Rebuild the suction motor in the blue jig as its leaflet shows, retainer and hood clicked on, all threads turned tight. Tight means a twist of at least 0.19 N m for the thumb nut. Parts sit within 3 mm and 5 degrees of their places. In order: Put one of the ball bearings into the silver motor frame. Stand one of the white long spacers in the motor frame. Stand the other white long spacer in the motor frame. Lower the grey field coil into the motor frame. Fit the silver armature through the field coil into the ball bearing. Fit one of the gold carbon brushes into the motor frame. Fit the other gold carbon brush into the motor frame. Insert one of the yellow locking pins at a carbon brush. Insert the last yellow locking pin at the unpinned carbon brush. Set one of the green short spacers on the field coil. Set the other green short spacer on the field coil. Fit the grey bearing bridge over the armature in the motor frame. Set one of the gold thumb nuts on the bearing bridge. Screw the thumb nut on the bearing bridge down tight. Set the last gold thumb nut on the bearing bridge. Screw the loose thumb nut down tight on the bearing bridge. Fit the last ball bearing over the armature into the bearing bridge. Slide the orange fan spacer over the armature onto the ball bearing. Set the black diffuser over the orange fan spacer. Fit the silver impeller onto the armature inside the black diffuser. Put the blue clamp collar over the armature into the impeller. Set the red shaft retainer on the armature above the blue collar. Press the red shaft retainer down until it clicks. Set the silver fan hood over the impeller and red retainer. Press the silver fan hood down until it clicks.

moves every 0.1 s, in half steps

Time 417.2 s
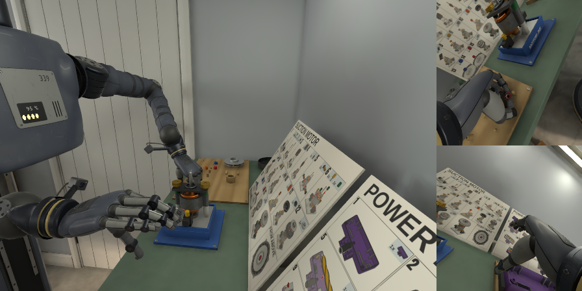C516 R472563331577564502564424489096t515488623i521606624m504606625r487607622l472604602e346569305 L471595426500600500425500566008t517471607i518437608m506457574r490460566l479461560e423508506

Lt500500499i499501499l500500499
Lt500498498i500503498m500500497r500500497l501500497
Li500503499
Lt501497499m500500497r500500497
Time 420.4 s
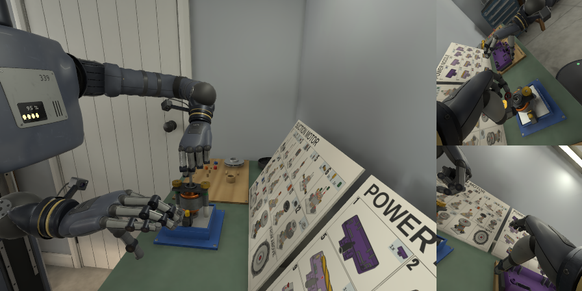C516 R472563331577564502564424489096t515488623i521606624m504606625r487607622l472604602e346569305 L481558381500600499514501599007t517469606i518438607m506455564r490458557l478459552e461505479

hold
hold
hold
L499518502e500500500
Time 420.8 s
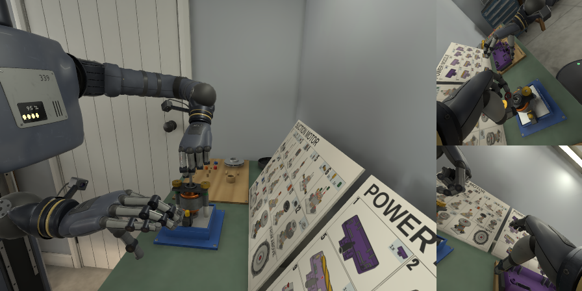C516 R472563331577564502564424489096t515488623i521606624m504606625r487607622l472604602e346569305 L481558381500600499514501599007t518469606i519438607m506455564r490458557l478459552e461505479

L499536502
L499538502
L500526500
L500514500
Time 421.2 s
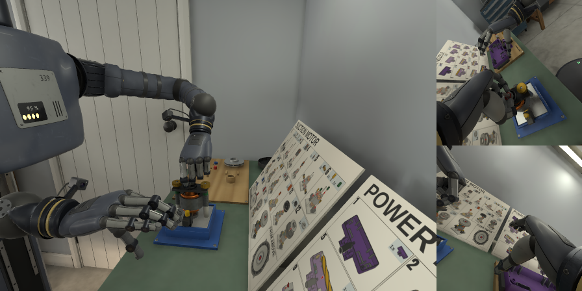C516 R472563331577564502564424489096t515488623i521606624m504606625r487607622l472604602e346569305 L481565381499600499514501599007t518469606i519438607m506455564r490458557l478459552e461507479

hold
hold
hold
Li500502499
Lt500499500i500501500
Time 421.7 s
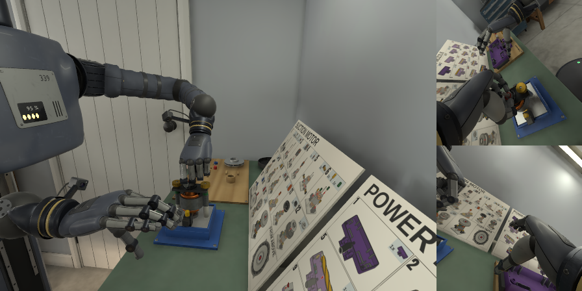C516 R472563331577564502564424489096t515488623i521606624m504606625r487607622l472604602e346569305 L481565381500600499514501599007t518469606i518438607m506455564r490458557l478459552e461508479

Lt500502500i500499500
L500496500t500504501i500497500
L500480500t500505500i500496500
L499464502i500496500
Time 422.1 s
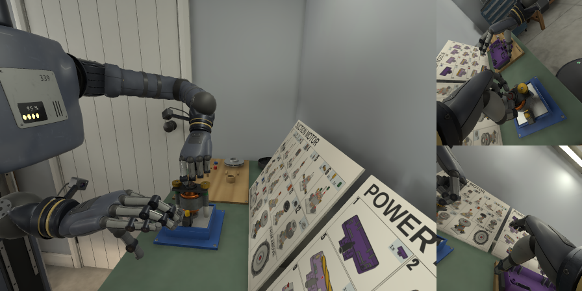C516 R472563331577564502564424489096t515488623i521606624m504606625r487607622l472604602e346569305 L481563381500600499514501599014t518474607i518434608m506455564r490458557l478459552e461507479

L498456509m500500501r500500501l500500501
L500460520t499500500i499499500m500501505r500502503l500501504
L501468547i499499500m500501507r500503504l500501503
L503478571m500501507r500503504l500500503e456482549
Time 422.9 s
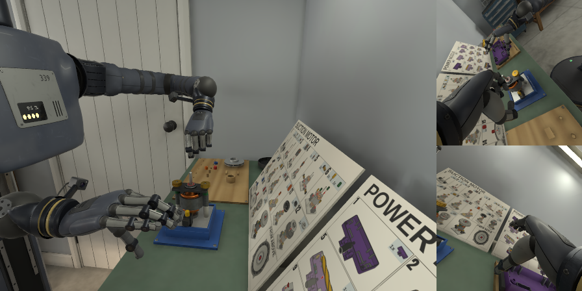C516 R472562331577564502564424489096t515488623i521606624m504606625r487607622l472604602e346569305 L481553404500600498514502599015t517474607i517432608m506457574r490461564l478460557e446502494

L501498521
L501500506r500499502l501501502
hold
Ll500501501
L500500500l500501500
Lt501503504i499496506m500500504
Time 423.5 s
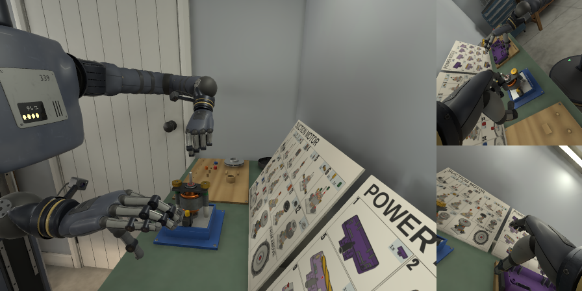C516 R472563331577564502564424489096t515488623i521606624m504606625r487607622l472604602e346569305 L482553406500600499514501599015t517474607i517432608m506457574r490460566l478461560e444502495

Lt501512513i500485515m499495522
Lt501526517i503472517m499472544
Lt498531512i506470510m500448544
Lt498524504i506480501m501445527
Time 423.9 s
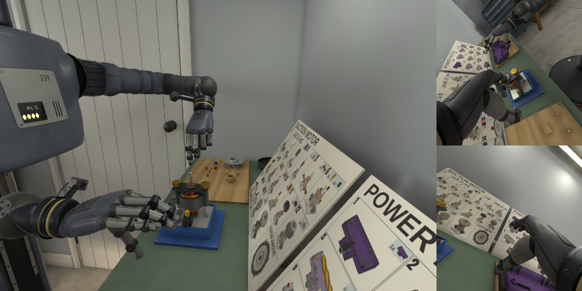C516 R472563331577564502564424489096t515488623i521606624m504606625r487607622l472604602e346569305 L482553406500600499514501599065t518498624i520403626m505432618r490460566l479461559e444502495

Lt498512499i504491498m501465506
Lt499506499m501483500
Li501498500
hold
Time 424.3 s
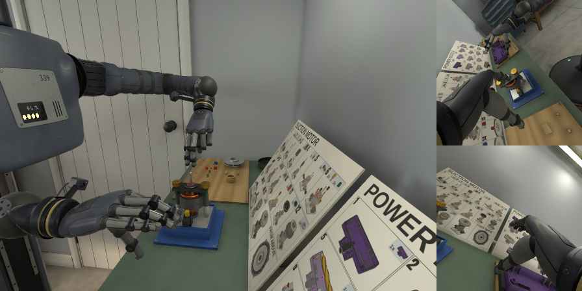C516 R472563331577564502564424489096t515488623i521606624m504606625r487607622l472604602e346569305 L482553406500600499514501599096t515512623i524394624m506395625r490460566l479461559e444502495

L500500503t500496501i500508501m500505500
L501498518t500487502i500515502m500512500
L502498540500502500500t500485501i500514500m500512500
L502512568501504498500i500512500m500512500
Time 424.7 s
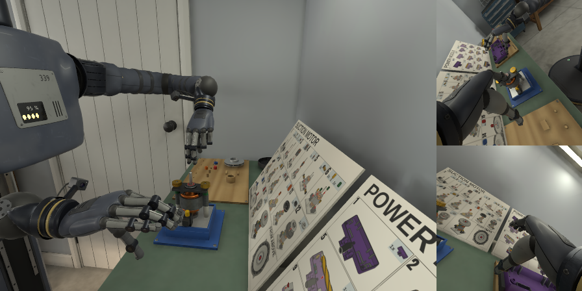C516 R472563331577564502564424489096t515488623i521606624m504606625r487607622l472604602e346569305 L482553410500600499514501599082t515503624i524407626m506404625r490460566l479461559e442501497

L503528589501508498500i500511500m500512500
L502538601502510501500i500513500m500512500
L503542602502510501500t499498498i500512500m500512500
L503546602502512501500t500490500i500512500m500512500
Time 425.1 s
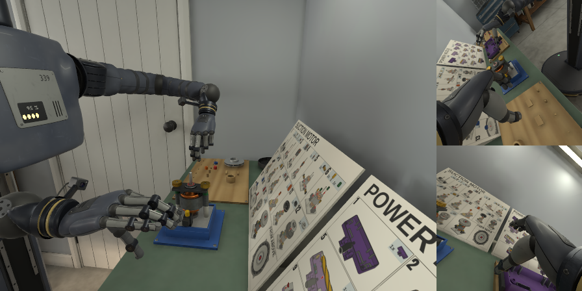C516 R472563331577564502564424489096t515488623i521606624m504606625r487607622l472604602e346569305 L482560430500600500521500598060t515496624i524422625m506419625r490460566l479461559e431502503

L502546601500514500500t500488500i500510500m500512500
L502544601500514500500t500488500i500505500m500507500e477496510
L503544602503512500500t500489500i500504500m500505500e481494508
L505544601503512500500t500489500m500503500
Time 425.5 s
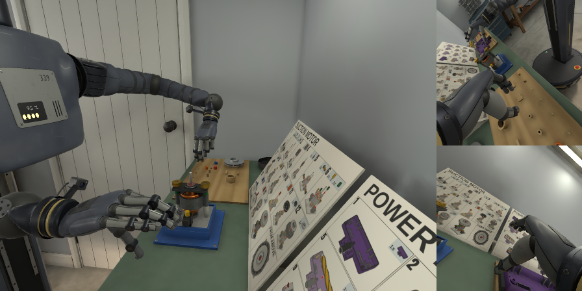C516 R472563331577564502564424489096t515488623i521606624m504606625r487607622l472604602e346569305 L483570452500600500530500595036t515482625i524431625m506430625r490460566l479461559e425501505

L503544599503512500500t500498500i500503500
L503544599500510500500t500495499i500504499m500505499r500500497l501499498
L502540594500508500500t500499500i500501500m500501500r500499500l501500500
L503532574503506500500t500494499i500501499m500502499r500500499l500500499
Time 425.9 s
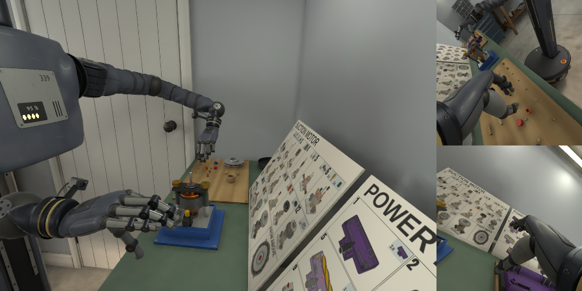C516 R472563331577564502564424489096t515488623i521606624m504606625r487607622l472604602e346569305 L484579473500600500537501593025t515475624i524435625m506434625r490460565l479461558e425503505

L503522551503504500500t500498500i500498500m500498500r500500501l500500501
L500512526r500500501l500500501
Li500498501
L500500500
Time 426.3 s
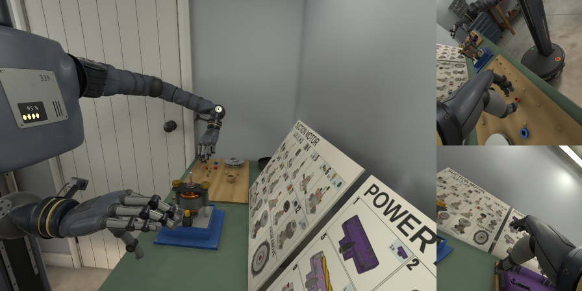C516 R472563331577564502564424489096t515488623i521606624m504606625r487607622l472604602e346569305 L484582480500600501538500592026t515473624i524433625m506433625r490460566l479461560e426504505

hold
L501502498
L501512498500502500500
L502524497
L502528497
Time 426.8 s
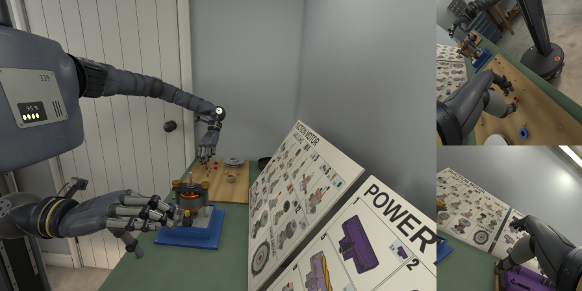C516 R472563331577564502564424489096t515488623i521606624m504606625r487607622l472604602e346569305 L484585480500600501539500592026t515474624i524433626m506433625r490460566l479461560e427505504

L501526498
L498524499
L498522499
L500512500
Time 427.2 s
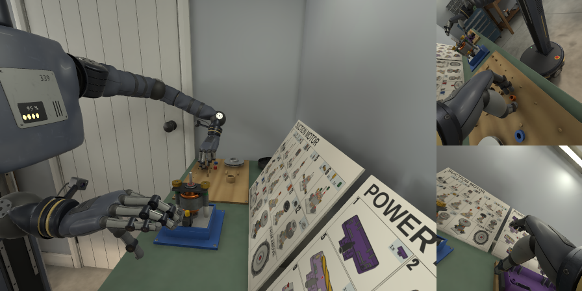C516 R472563331577564502564424489096t515488623i521606624m504606625r487607622l472604602e346569305 L484590480500600501539500592026t515474624i524433626m506432625r490460566l479461560e428507504

hold
hold
Lt500496500i500505499m500503500
Li500506499m500504500
Lt500496500i500505500m500504500
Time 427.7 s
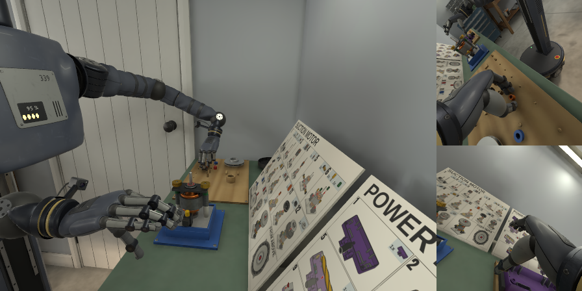C516 R472563331577564502564424489096t515488623i521606624m504606625r487607622l472604602e346569305 L484590480500600501539500592020t515471624i524437625m506435625r490460566l479461560e429507503

Lt500496500i500504500m500504500
L501500498500498500500i500504500m500504500
Lt499497500i500505500m500504500
Lt499496500i500504500m500504500
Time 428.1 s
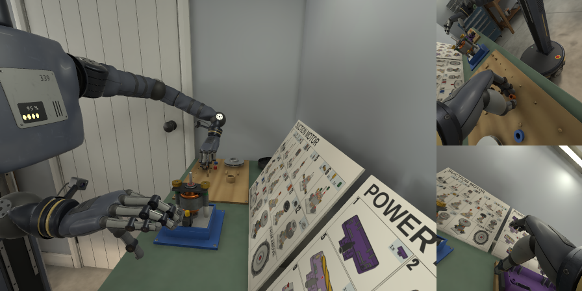C516 R472563331577564502564424489096t515488623i521606624m504606625r487607622l472604602e346569305 L485590480500600501538500592011t515467624i524442625m506440625r490460566l479461560e428507503

L498498499i500504500m500504500
L499484494t500496500i500505500m500504500
L498466486498502499500t500499500i500502500m500501500
L499456459498500499500t501494498i499501499m500502499r500500499l500500499
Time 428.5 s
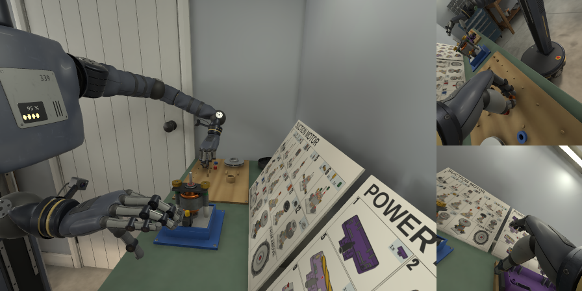C516 R472563331577564502564424489096t515488623i521606624m504606625r487607622l472604602e346569305 L484587478500600500539500592007t515466625i524445626m506442626r490460566l479461560e427506504

L498454432500498500500t501489496i499503498m500504498r500500497l500500498
L498456412500496500500t502486495i499505498m500506497l501500497e498482503
L497458404499494502500t501488496r500500497
L497460401499492502500i498506498m499507497r500500497l501499497
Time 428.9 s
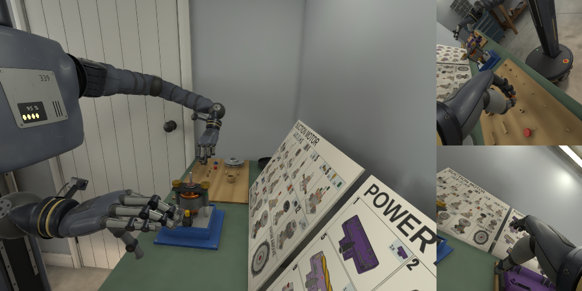C516 R472563331577564502564424489096t515488623i521606624m504606625r487607622l472604602e346569305 L484578461500600500536500593005t516463624i524445625m507442625r490460563l479461557e427503505

L496460402499492502500r500500497
L497460404497490500500r500500497l500500498
L497462401497490500500r500500497l500500498
L497460401497492500500
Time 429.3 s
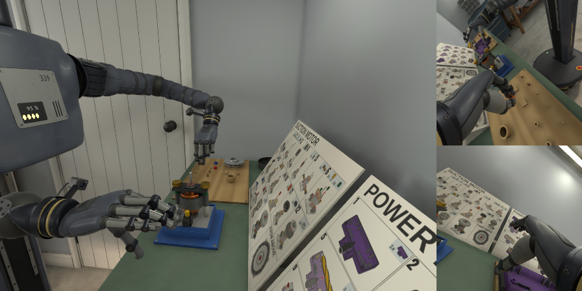C516 R472563331577564502564424489096t515488623i521606624m504606625r487607622l472604602e346569305 L483569440499600499530501595004t515463624i523445625m506442625r491460560l479460554e430503503

L497460401497492500500t500489497r500499497l500499498
L498462402498490499500e538496481
L497462401498490499500e544494476
L497460401499490502500i499506498r499499499l500499499e551492471
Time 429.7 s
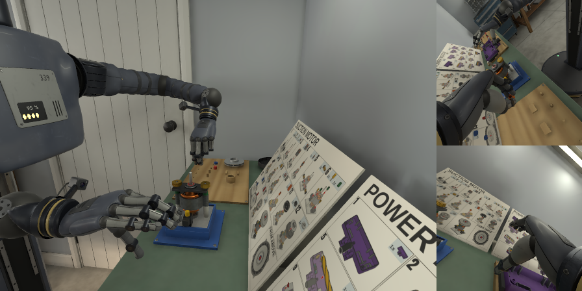C516 R472562331577564502564424489096t515488623i521606624m504606625r487607622l472604602e346569305 L483561419500600499523501597005t515464624i523445625m506443625r491459557l479459552e438503499

L496462402499492502500
L497462404497492500500
L497462401497492500500r500498499
L496464402498492499500
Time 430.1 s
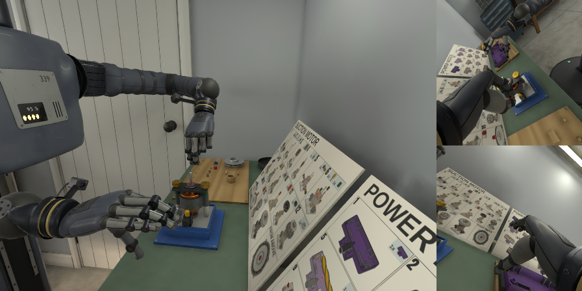C516 R472563331577564502564424489096t515488623i521606624m504606625r487607622l472604602e346569305 L482553398499600497517503598004t515464624i523445625m506443625r490458556l478459551e451502491

L496472408498494499500
L497486426
L500500449e530494468
Re499496502 L500504474500498500500
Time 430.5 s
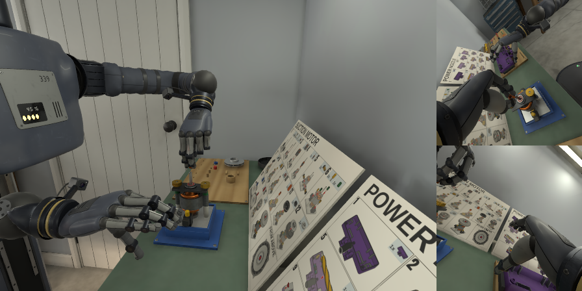C516 R472563331577564502564424489096t515488623i521606624m504606625r487607622l472604602e346569305 L481549382500600497515503599004t515464624i523445625m506443625r490457556l478458551e460501481

hold
hold
hold
L496506502498500499500
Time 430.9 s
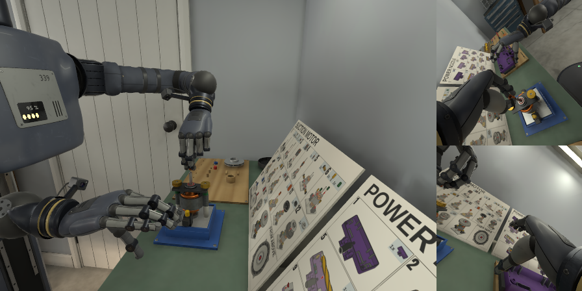C516 R472563331577564502564424489096t515488623i521606624m504606625r487607622l472604602e346569305 L481550381500600497514503599004t515464624i523445625m506443625r490457556l478458551e461500480

L493512505
L493514505498500499500t499489496i499505498
L498510503
L499510502
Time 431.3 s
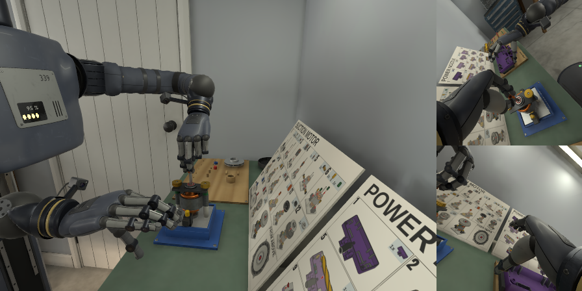C516 R472563331577564502564424489096t515488623i521606624m504606625r487607622l472604602e346569305 L480552382500600496514504599004t514464624i523446625m506442625r490457556l478458551e460501481

L500508500
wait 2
L498500499
hold
L500504500
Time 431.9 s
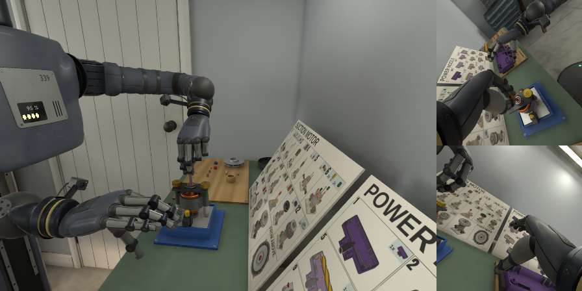C516 R472563331577564502564424489096t515488623i521606624m504606625r487607622l472604602e346569305 L480553381500600496514504599004t514464624i523446625m506442625r490457556l478458551e460501481

L500520500
L500536500
L500536500
L500528500
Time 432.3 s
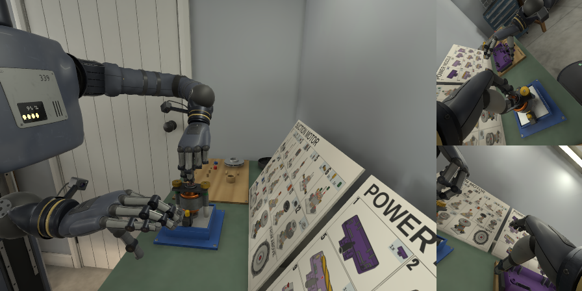C516 R472563331577564502564424489096t515488623i521606624m504606625r487607622l472604602e346569305 L480559381500600496514504599004t514464624i523446625m506442625r490457556l478458551e460504481

L500514500
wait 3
Lt501494498i500502499m500504498
Lt500501500i500501500m500501500
L500502500500502500500t500502500i500498500m500498500
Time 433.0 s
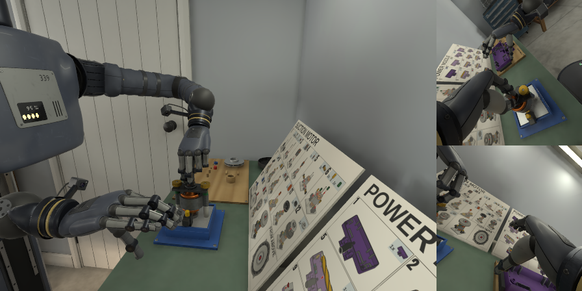C516 R472563331577564502564424489096t515488623i521606624m504606625r487607622l472604602e346569305 L480560381501600496514504599005t514465624i524446625m506442625r490457556l478459551e460505481

L500500500t500502500i500497500m500497500
L499484502500500500500t500503500i500495500m500495500
L502464504500498500500t500506500i500491500m500493500r500501502l500501502
L509452512t501505500r500503503l500501504
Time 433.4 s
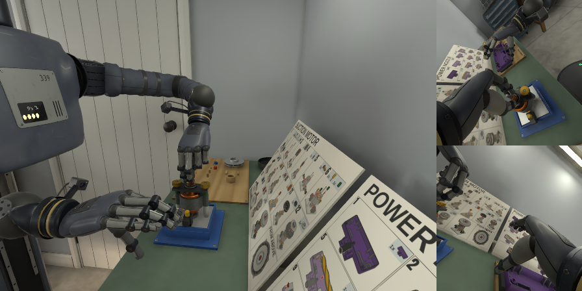C516 R472563331577564502564424489096t515488623i521606624m504606625r487607622l472604602e346569305 L480557382501600496514504599014t514469624i524441625m506437625r490457556l478459552e460504481

L517450524r500501505l500501503
L531456542r500501503l501501505
L539470554m501500500
L535492546i500499500r500501505l501501504
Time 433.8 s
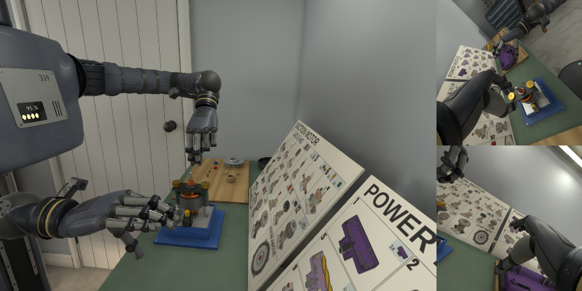C516 R472563331577564502564424489096t515488623i521606624m504606625r487607622l472604602e346569305 L486548390501600496514504599022t514472624i524435625m506434625r490459561l479460557e456501485

L522510530l500500502
L510510513r500500504
L503504502l500500501
hold
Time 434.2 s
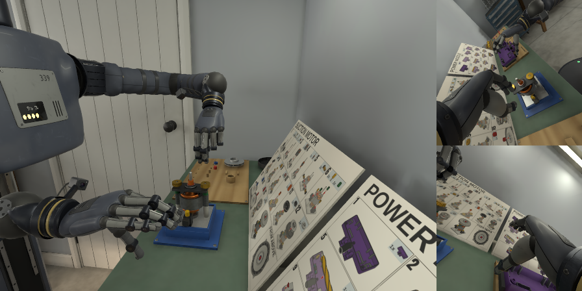C516 R472563331577564502564424489096t515488623i521606624m504606625r487607622l472604602e346569305 L489550394500600496514504599022t514472624i524435625m507434625r490460566l479461559e455502487

hold
hold
Lt500507502i501490501m500496501r500500501
Lt500528502i500468499m500479501r499499515l500501504
Lt498547494i499453492m499460496r497477541l499494529
